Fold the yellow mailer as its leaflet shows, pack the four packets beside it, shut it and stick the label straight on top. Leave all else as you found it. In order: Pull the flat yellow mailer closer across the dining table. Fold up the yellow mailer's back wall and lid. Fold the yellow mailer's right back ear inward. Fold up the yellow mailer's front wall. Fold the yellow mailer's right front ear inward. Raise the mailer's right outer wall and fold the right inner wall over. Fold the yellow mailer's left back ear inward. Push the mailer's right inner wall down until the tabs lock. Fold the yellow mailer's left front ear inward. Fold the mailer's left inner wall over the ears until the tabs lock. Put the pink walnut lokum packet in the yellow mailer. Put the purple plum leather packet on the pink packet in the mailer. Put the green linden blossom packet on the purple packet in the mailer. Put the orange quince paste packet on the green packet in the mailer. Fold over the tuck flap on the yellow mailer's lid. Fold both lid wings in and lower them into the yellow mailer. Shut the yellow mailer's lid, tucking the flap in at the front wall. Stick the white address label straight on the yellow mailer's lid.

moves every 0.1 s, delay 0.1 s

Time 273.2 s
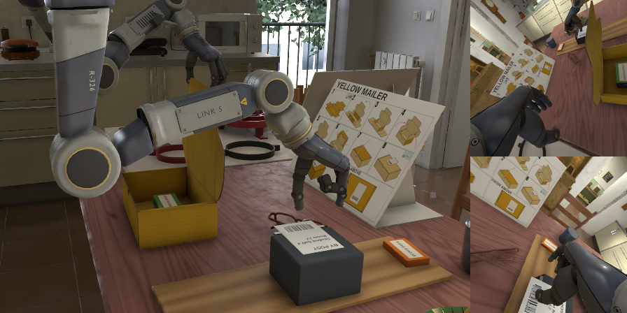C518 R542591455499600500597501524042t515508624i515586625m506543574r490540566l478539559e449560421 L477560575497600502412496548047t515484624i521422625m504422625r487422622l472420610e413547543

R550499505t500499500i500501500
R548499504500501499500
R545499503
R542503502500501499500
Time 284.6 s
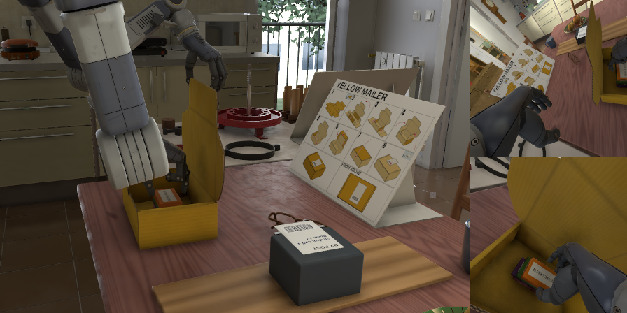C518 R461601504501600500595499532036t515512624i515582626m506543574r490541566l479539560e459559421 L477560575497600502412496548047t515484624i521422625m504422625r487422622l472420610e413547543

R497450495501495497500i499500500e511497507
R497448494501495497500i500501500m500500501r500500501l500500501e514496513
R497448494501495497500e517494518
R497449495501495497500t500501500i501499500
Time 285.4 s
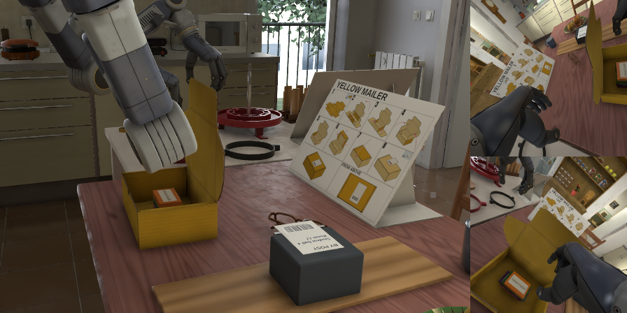C518 R459563502507600504589491544034t515513624i515580626m506543574r490540566l479539560e464557431 L477560575497600502412496548047t515484624i521422625m504422625r487422622l472420610e413547543

hold
hold
hold
hold
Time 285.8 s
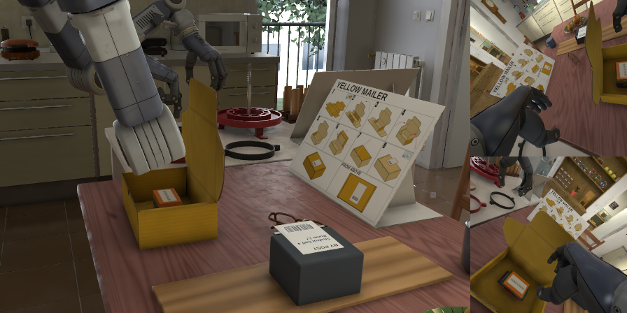C518 R459562501508600504589492544034t515513624i515580626m506543574r490540566l479539560e463557431 L477560575497600502412496548047t515484624i521422625m504422625r487422622l472420610e413547543

B498501499
B491504497
B481509494
R496499498 B470514492
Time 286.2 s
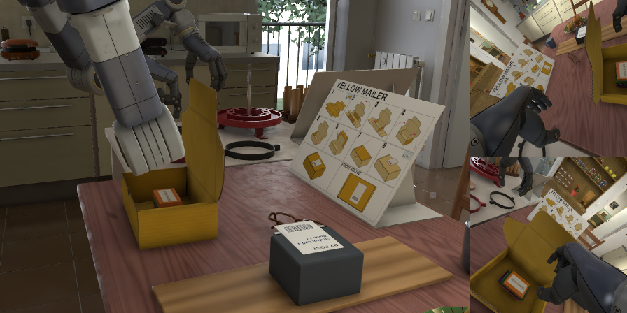C518 R457563501507600504590492543034t515513624i515580626m506543574r490540566l479539560e459557430 L476560574497600502413496549047t515484624i521422625m504422625r487422622l472420610e410547542

B461519489
B454523487
B449525485
B445527483
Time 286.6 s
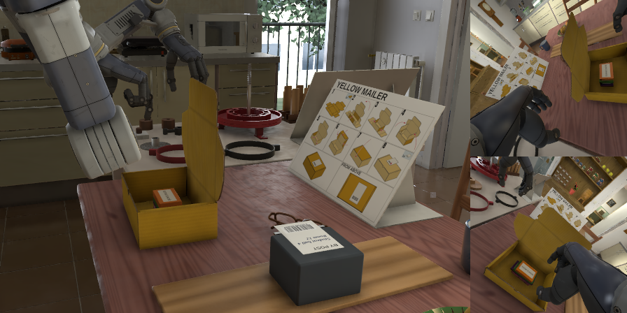C518 R438562497508600504591491540034t515513624i515580626m506543574r490540566l479539560e436557426 L459560570497600502414496552047t515484624i521422625m504422625r487422622l472420610e391547540

B443528482
B442529482
B442529483
B445527484
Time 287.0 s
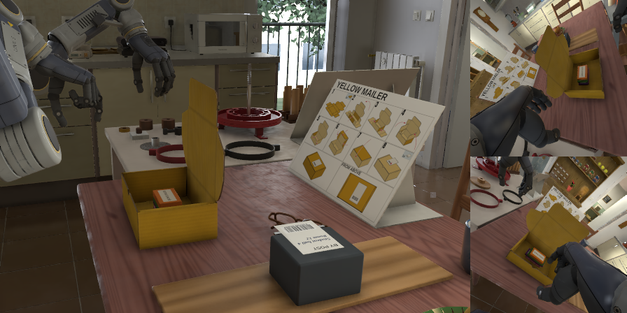C518 R412563492508600503593492535034t515513624i515580626m506543574r490540566l479539560e406557422 L437560564497600502417496556047t515484624i521422625m504422625r487422622l472420610e368547538

B449525485
B455522486
B463518489
B472513492
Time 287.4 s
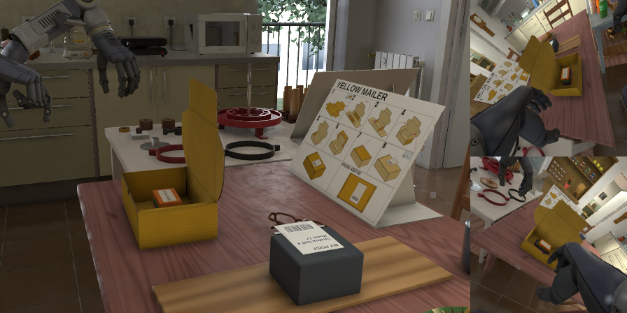C518 R390562490508600503595491531034t515513624i515580626m506543574r490540566l479539560e383557419 L418560561498600502420497560047t515484624i521422625m504422625r487422622l472420610e349547538

B481509494
B491504497
hold
hold
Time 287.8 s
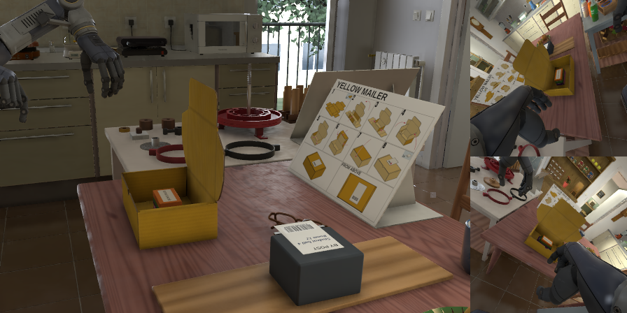C518 R382562489508600503595491530034t515513624i515580626m506543574r490540566l479539560e376557419 L412560560498600502421497561047t515484624i521422625m504422625r487422622l472420610e344547537

hold
hold
hold
hold
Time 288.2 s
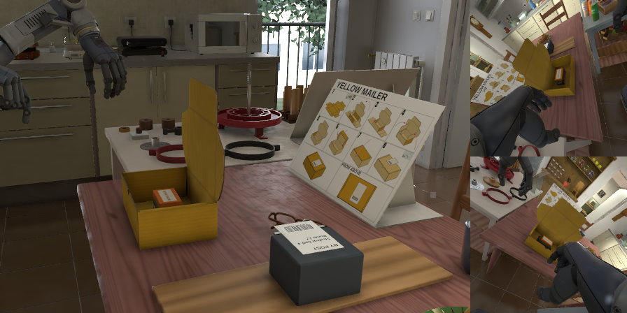C518 R383563489508600503595492530034t515513624i515580626m506543574r490540566l479539560e377557419 L413560560497600502421496561047t515484624i521422625m504422625r487422622l472420610e344547537

hold
hold
hold
hold
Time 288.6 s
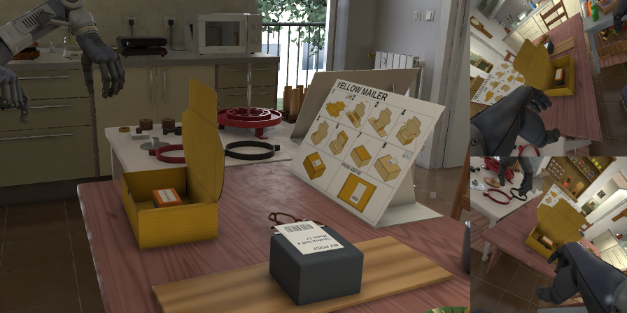C518 R383563490508600503595492530034t515513624i515580626m506543574r490540566l479539560e377557419 L412560560497600502421496561047t515484624i521422625m504422625r487422622l472420610e344547537

R499502499 L499502499
R498509499e500509500 L499508499e500509500
R499517498e501518500 L499516499e501517501
R500523498e499522499 L499523499e500522500
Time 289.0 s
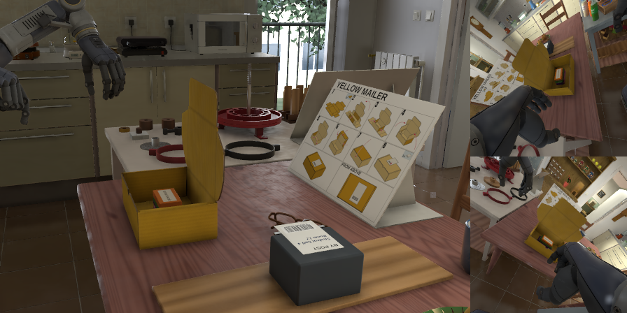C518 R383566489508600503595491530034t515513624i515580626m506543574r490540566l479539560e376561419 L412563560497600502421497561047t515484624i521422625m504422625r487422622l472420610e344551537

R500525499e497522497 L500525499e499522499
R499523499e498522498 L499523499e499521499
R499520499e500521500 L499520498e500520500
R499519499e500520500 L499519498e501520500
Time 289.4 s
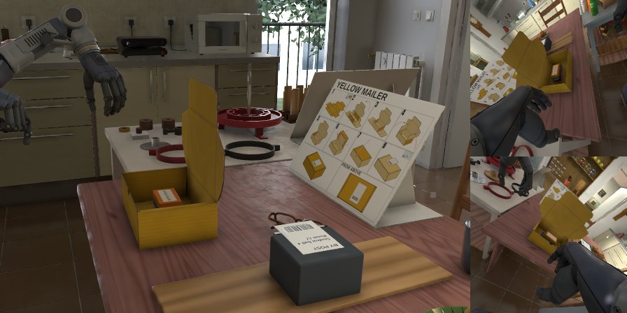C518 R383576489508600503595492530034t515513624i515580626m506543574r490540566l479539560e375570418 L412574560497600502421497561047t515484624i521422625m504422625r487422622l472420610e344561537

R499519499e501520500 L499518499e501519500
R500517499e502519502 L499517499e501519501
R500512499e505518506 L500512499e503518503
R499505499 L500505499
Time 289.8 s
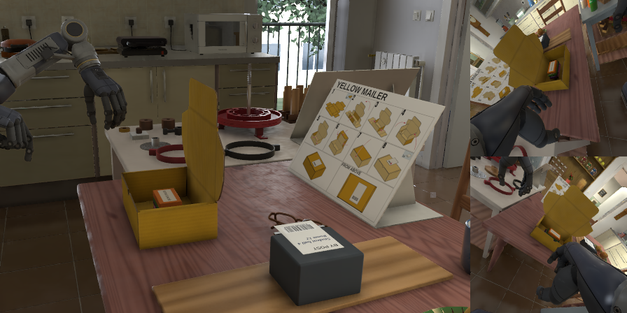C518 R383584489508600503595492530034t515513624i515580626m506543574r490540566l479539560e376579419 L412582560497600502421496561047t515484624i521422625m504422625r487422622l472420610e344569537

R499501499
hold
hold
hold
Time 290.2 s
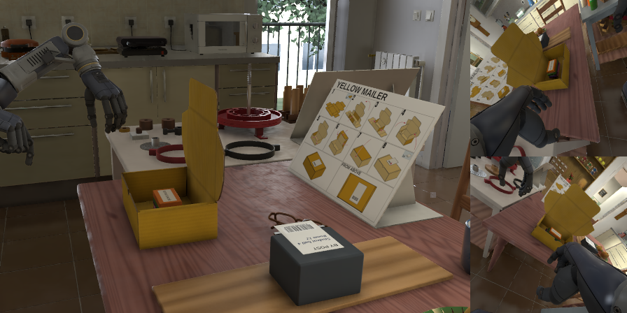C518 R383585489508600503595491530033t515513624i515580626m506543574r490540566l479539560e377579419 L412583560497600502421497561047t515484624i521422625m504422625r487422622l472420610e344570537

R506498500 L501499499499499501500
R514496502500499500500t500501500i500499500 L503498500498498501500m500501500
R525492505500497500500 L506496500497496502500
R534489507500496500500 L508495500495495503500
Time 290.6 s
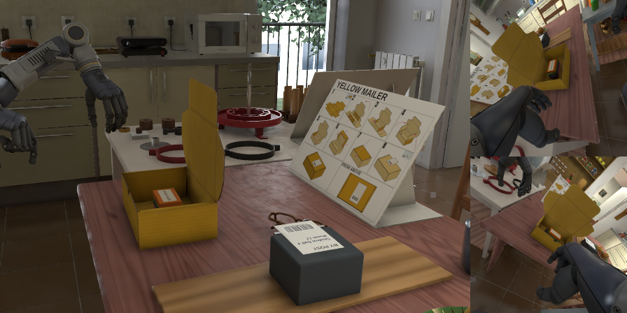C518 R387584490508600503595492531033t515514624i515580626m506543574r490540566l479539560e379579419 L413582560496600500420497559047t515484624i521422625m504422625r487422622l472420610e346569538

R541486508500496500500 L511494500494493504500
R546484509501496500500t500501500i500499500e524489503 L513494501493492505500
R548483510501495500500 L514494501492492505500
R549483511500495499500 L514493501491491505500t500499500i500501500
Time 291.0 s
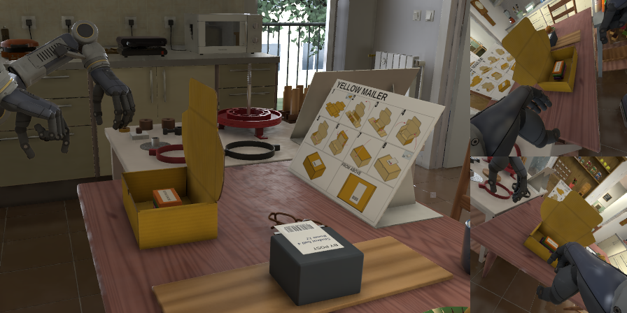C518 R406578495507600503593492537032t515514624i515579626m506543574r490540566l479539560e389574421 L418580560489599489414496551047t515484624i521422625m504423625r487422622l472420610e351564541

R548483511500495499500 L515492501490490504500
R547482511501495500500t500501500i500499500 L516492501490490504500
R547481511501495500500 L516492501489490504500
R546481511501495499500e526478505 L517492502488489504500
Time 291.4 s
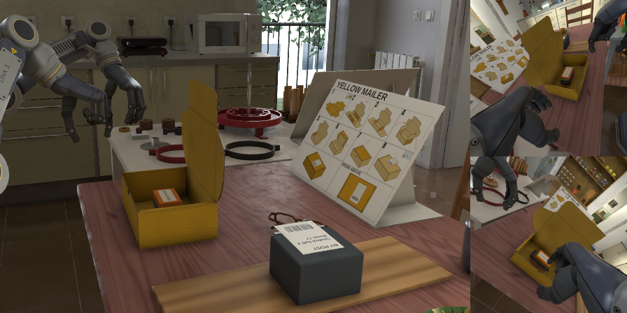C518 R428570500507600503589492544031t515515624i516578626m506543574r490540566l479539560e399567424 L425577560485595472408497538046t515484624i521423625m504423625r487422622l472420610e357558543

R543481511501495499500 L518492502487488504500
R539482511501495499500 L519492501487488503500t500499500i500501500
R534482511501496499500 L519492501487488502500i499500500
R531480510501496499500 L518492501487488502500i499500500
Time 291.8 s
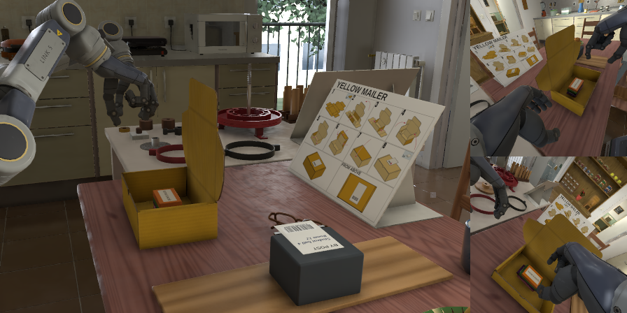C518 R447562506507600504586491551030t515516624i516578626m506543574r490540566l479539560e409557427 L434573561487586451402498522045t515483624i521423626m504423625r487422622l472420610e362552545

R526477511501496498500 L518492501486488501500i500499500
R520474512502495498500 L518492500486488501500i501500500r500501500l500501499
R515469514502495497500 L518493500487488500500
R514466516502495496500 L517493500487488499500
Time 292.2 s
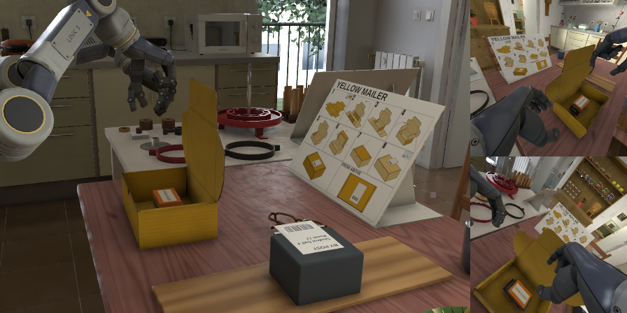C518 R458552511509599507582489556030t515516624i516578626m506543574r490540566l479539560e414547432 L443570561496573432400498504045t515483624i521423626m504423625r487422622l473421609e365547546

R515469519503495497500 L517493499486488499500
R518474522503496498500 L518494498486488499500
R524482527502498498500 L518495497487488498500
R529489530501499498500 L517495497488489497500
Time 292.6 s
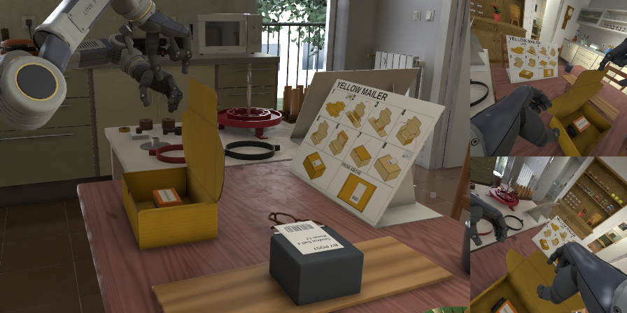C518 R466539521512599510577484561030t515516624i516578626m506543574r490540566l479539560e417535440 L452566560510557419401498486045t515483624i521423626m504423625r487423622l472421609e366547545

R529494529 L513497496490491497500t500495500i500503500m500501500
R529497528 L510497496492493498500t500500501i500501500m500499500
R524499524 L509498494493494498500t500496500i500503500m500501500r500502500l500501500
R516499515 L510500490494494498500t500501500i499500500m500502500
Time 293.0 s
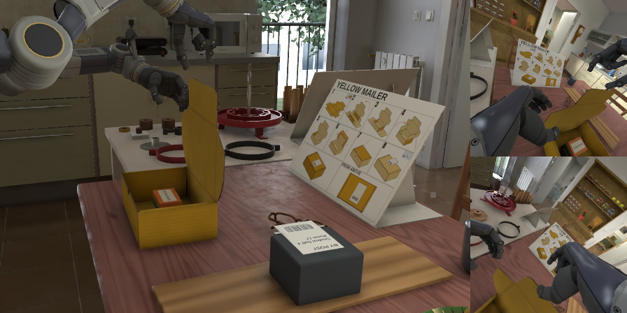C518 R479537535513599510577484562030t515516624i516578626m506543574r490540566l479539560e415520451 L458565559523544413403499474042t515481625i521425626m504423625r487423622l472421609e367549542

R509500507 L511502485495495498500t500498500i500501500m500500501r500503500l500503500
L511505478497497498500t500494499i500503499m500501500
L510508473498498499500t500497500i500504500m500505500r500504500l500504500
L508510472t500494499i500504500m500503500r500503500
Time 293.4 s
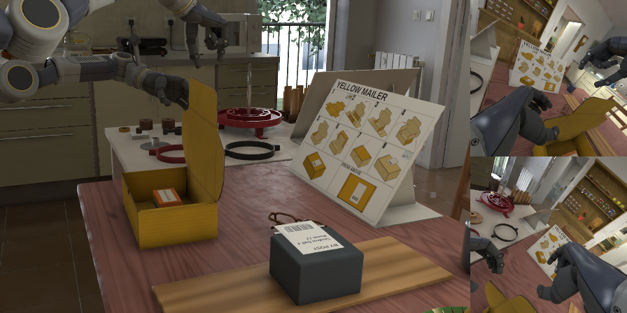C518 R483537538513599511577483562030t515516624i516578626m506543574r490540566l479539560e414516454 L464567552529538412405500468037t515477624i521427625m504424625r487426622l472424609e367554535

R499499498 L506508478t500501500i500501500
L502503489t500497500i500501500m500501500
Lt500502501i500499500m500502500
hold
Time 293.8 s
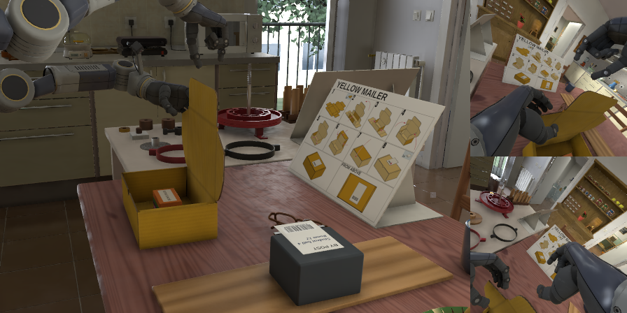C518 R483537538513598511577483562030t515516624i516578626m506543574r490540566l479539560e414516454 L466570545530537412405499467032t515475624i521430625m504427625r487429622l472426609e367556531

Lt500502500
hold
hold
L498499498
L498498497
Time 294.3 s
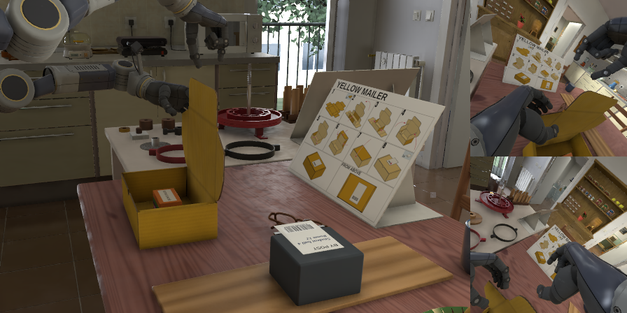C518 R483537538514598511577483562030t515516624i516578626m506543574r490540566l479539560e414516454 L466570545530537412405499467033t515477624i521429625m504429625r487429622l472426609e367556531

hold
hold
hold
L501501496t500499500i500501500m500501500r500503500l500503500
L502502493t501492498i500504499m500502499r500505500l500506500
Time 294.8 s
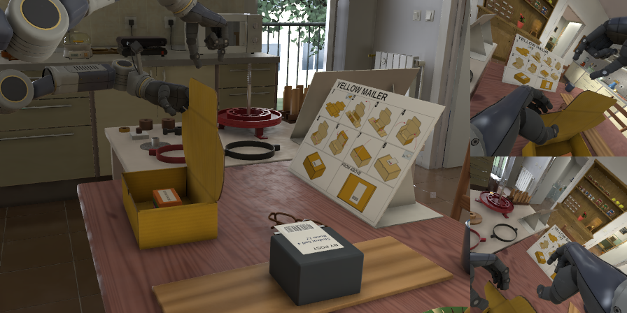C518 R483537538514598511577483562030t515516624i516578626m506543574r490540566l479539560e414516454 L466570544530537412405499468033t515477624i521429625m504429625r487429622l472427609e367556531

L503503491500500501500t500495500i500505500m500505500r500505500
L503503491
L502502493t500502501i500500501m500501501
Lt501491498i500505499m500502499
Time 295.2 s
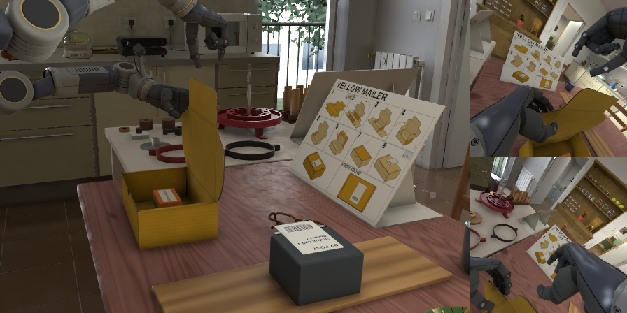C518 R483537538514598511577483562030t515516624i516578626m506543574r490540566l479539560e414516454 L468571541530537412405498468024t515472624i521433625m504433625r487434622l472432609e367557529

Lt500499500i500501500m500501500
Lt500495499i500503499m500503499r500503500l500503500
Lt499502501i500501500m500502500
Lt500496499i500502499
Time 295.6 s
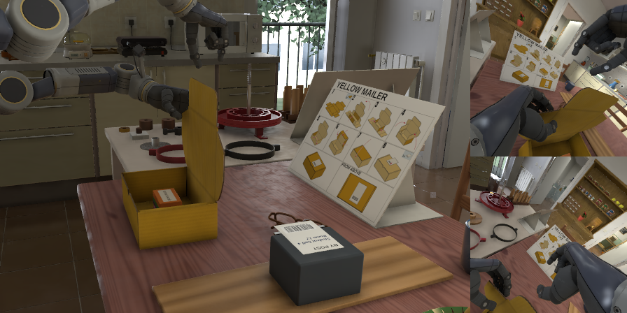C518 R483537538514598511577483562030t515516624i516578626m506543574r490540566l479539560e414516454 L468571541530537412405499468018t515468623i521436625m504436625r487436622l472434609e367557529

Lt501488496i500506498m500503499
Lt500501500i500499500m499500500
Lt500496499i500502500m500501500
Lt499508503i500498502m500500501
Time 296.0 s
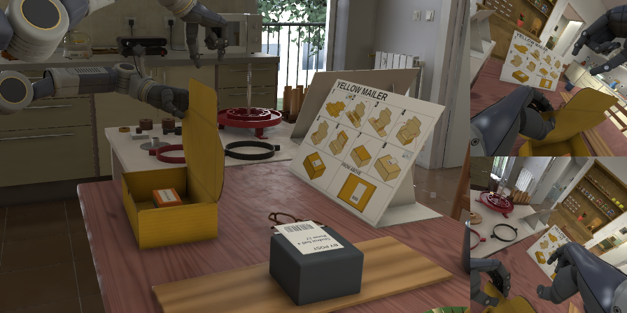C518 R483537538514598511577483562030t515516624i516578626m506543574r490540566l479539560e414516454 L468571541530537412405499468012t516464622i521438624m504437625r487437622l472435609e367557529

Lt500500501i500499500
R499500498 Lt501493498i500503499m500503499r500503500l500503500
R499503498 Lt500501500i500499500m499500500
R498508499 Lt500495499i500503500m500502500r500505500l500505500
R498519502 Lt499504502i500499501m500502501r500503500l500502500
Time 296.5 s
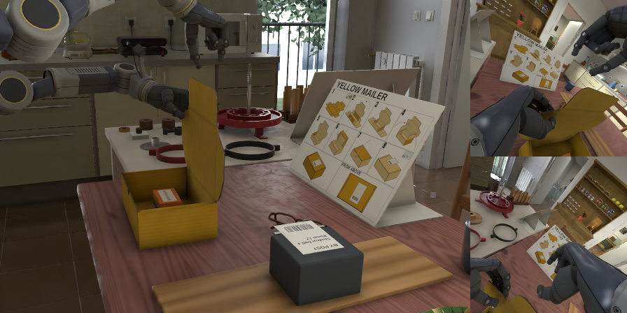C518 R483538538513598511577483562030t515516624i516578626m506543574r490540566l479539560e414517454 L468571541530537412405499468009t516463623i521439624m504438625r487439622l472438609e367557529

R497528504 Lt499500502i500502501m500504501r500505500l500504500
R494525502 Lt500500502i500502501m500505500r500505500l500504500
R490515499 L499500498t500497501i500504501m500506500r500505500
R482507493e504520487 L499501498t500495500i500505500m500506500r500500499l500504500
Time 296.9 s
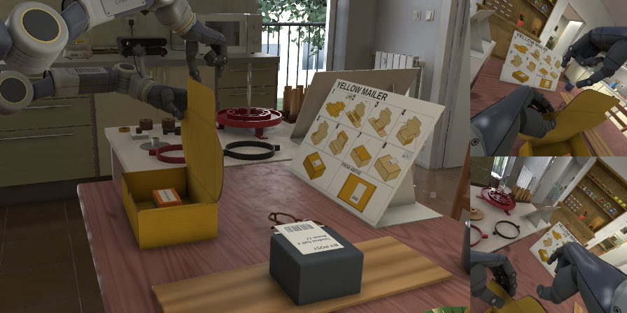C518 R481548540513599511577483562030t515516624i516578626m506543574r490540566l479539560e413524453 L468571541530537412405499467007t515463625i521440626m504443626r487444622l472442609e367557529

R474504489 L499503498t500494500i500506500m500506500r500499500l501504500
R472507489 Lt500498499i500507499r500498500
R476511490t500496501i500501500 L500501499t500487495i500505498m500502498r500501500l500504500
R481517490t500494501 Lt502473489i499509495m500504497r500503499l500501500
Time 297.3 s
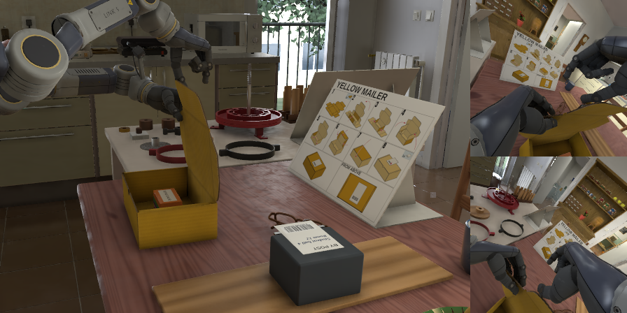C518 R471551536514598511577482562027t514519624i516578626m506543574r490540566l479539560e414535446 L467572541529537412405499468004t516467627i521447625m504449626r487444622l473446609e367557530

R486522489 Lt503460482i499512493m501506496r501504498l500501500
R493527489499499501500t501491500 Lt503461482i499511495r501504499l501502499
R499530489498500502500t500490501i499498500 Li499509496m501507496
R502530490496500504500t498489501 Lt503465483i498510495m500508496r500502499
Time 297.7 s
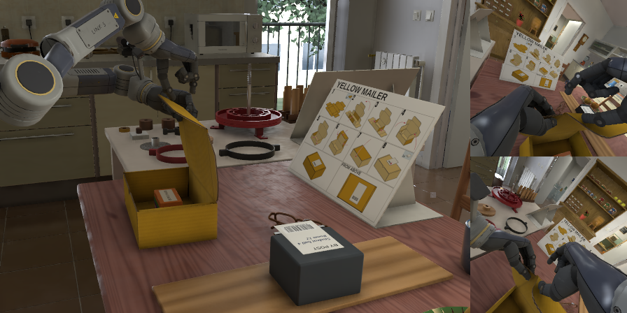C518 R466559533513598511576483562023t518523624i515579626m506543574r490540566l479539560e412543442 L467572541529537412405499468000t516463625i521451623m505449624r488447621l473447609e367557530

R503526491496500505500t497495501i500496500 Li498511494r500503499
R504520493497500503500t498502500r500500499l500500499 Lm500509495l500501500
R503514496t499512498i501491498m500500498r500500498l500500498 Li501513494
R503511497t500522495i502482496m500500497r500500497l500500497
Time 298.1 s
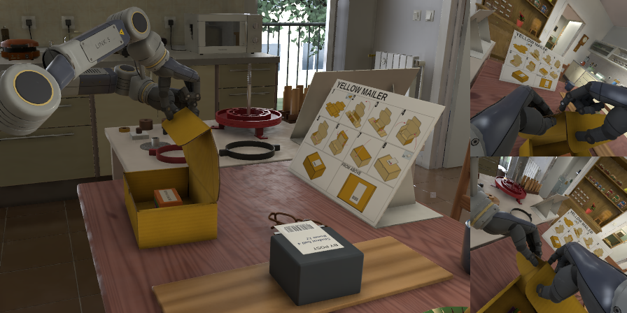C518 R467568530508599507577490563026t517519625i515575626m506543574r490540566l479539560e412544441 L468572541530537412405499468000t516462625i517450623m504449624r488448621l473448609e367557530

R503509497t500523494i502480495m500500497r500500497l501500497
R504508498t500515497i501489498m500500497r500500497
R504509498t499511498i501487498m500500497r500500497l500500498
R505510497t499510498i501487497m500500497l500500498 Lt503467484i502514493
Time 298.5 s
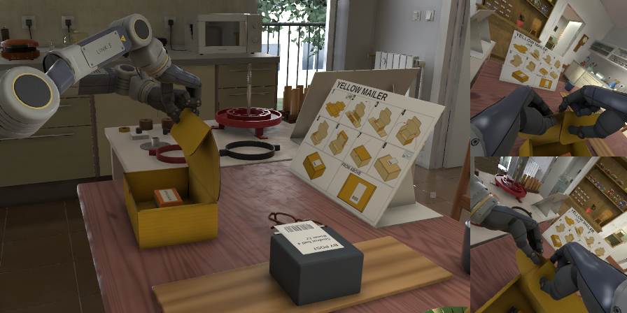C518 R468570530509599507577489563009t517531622i516566623m506543570r490540562l479539556e412545441 L468572541530537412405499468000t516462625i517450623m504449624r488448621l473448609e367557530

R506512497t500512497i501487497m500500497r500501498
R506511497t501514496i502486496l500501498
R505509497t501514496i502487497m500501498r499501498 Lt501467484i496511495l500501500
Rt501515495i502488497
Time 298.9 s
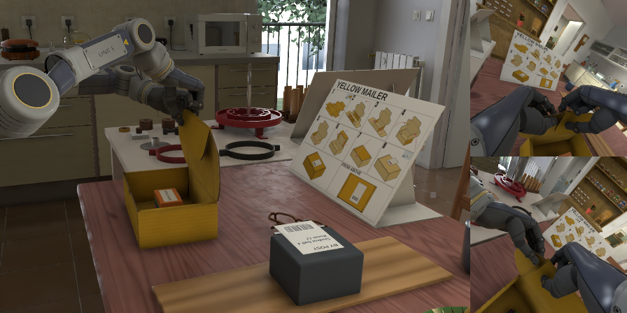C518 R470572530509599508577488563000t516536622i517558622m506543566r491541560l479540554e412545441 L468573541530537412405499467000t518462625i525451623m504449624r488448621l473448609e367557530

R500507496t501511497i501492498
R498505496t500502499i500498499r501500500 Li498513493
R497504496t500499500i500500499m500499501r501500501l500500501
R496502496t500497500i500500499
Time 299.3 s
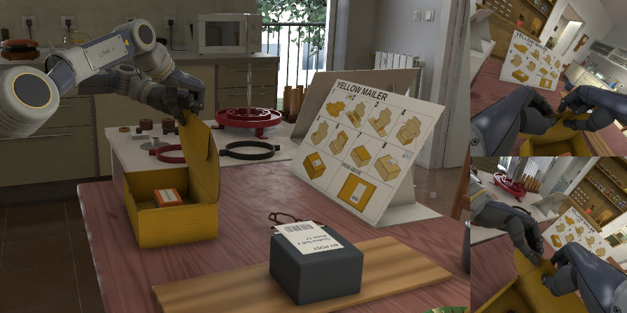C518 R470572530509599508577488563000t516537622i517559623m506544566r490541559l478541553e411545441 L468572541530537412405499468000t516462625i520450623m504449624r488448621l472448609e367557530

R496499496t500500499i500497499
R496497497t499499500i500496499
R495494497t499496500i501498499 Ll502501499
R496491498t498486501i500506500m500500502r500500502l501499502
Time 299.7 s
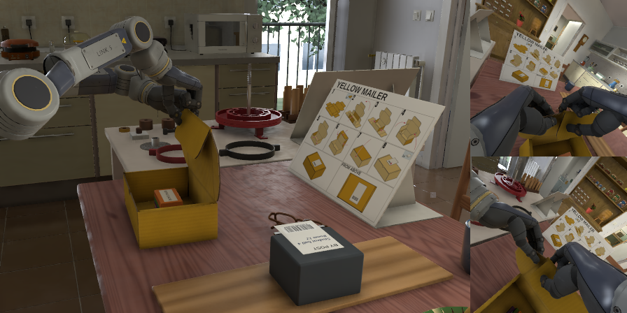C518 R468571529508599507577489563006t517534622i515566624m506543566r491541560l478541554e411546441 L468572541529537412405499468000t516462625i520450623m504449624r488448621l472448609e367557530

R497487499i501503500m500500504r500499503l501499503
R497480500t497479502i500510501m500500506r499499504l501498503
R498475500t497485501m500500505l500499502 Ll500499500
R501471501t498486501i499511501l500500502
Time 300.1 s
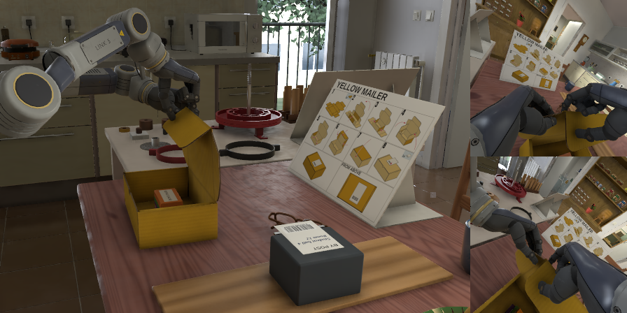C518 R467564529508599506577489563028t515516624i516576625m506543571r490540563l479539557e413543442 L468572541530537412405499468000t516462625i520450623m504449624r488448621l473449608e367557530

R505470502t500498500i499503500m500501502r500500502e508478507
R510472503t501503500
R514476504i500498500l500500501
R509486503
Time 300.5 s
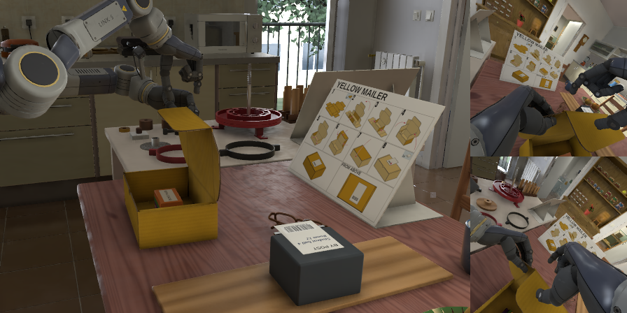C518 R470552530508599506577489563036t515511624i515581625m506544574r490540565l479539559e415533445 L468572541530537412405499468000t516462625i520450623m504449624r488448621l473448609e367557530

R502495500
hold
hold
hold
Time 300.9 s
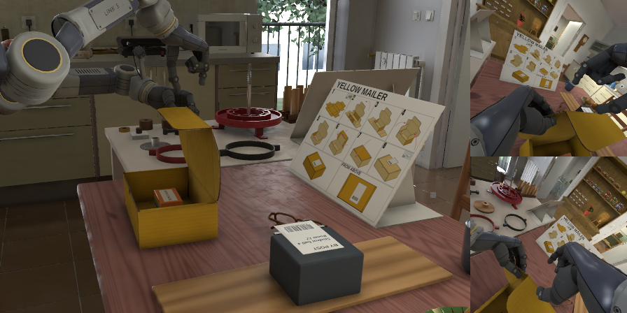C518 R472550531508599506577489563034t515513624i515580626m506544574r490540566l478539559e415532446 L468572541530537412405499468000t516462625i520450623m504449624r488448621l473448609e367557530

hold
R500499500 Lt501468485i500514493
R500500501
hold
hold
